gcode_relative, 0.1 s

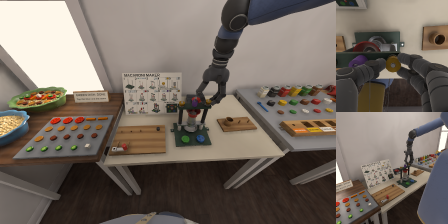R 638 -135 241, 1 1 -100, 11 -99 0, 20, tips 0 -22 176, 15 20 177, -15 20 177. Head 8 42. Camera 138 7 587, 74 11 -67, 14 -99 0

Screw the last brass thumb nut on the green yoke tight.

G91 G1 X0.0 Y-0.1 Z0.0 A0.0 B-0.4 C-10.6 S5.0
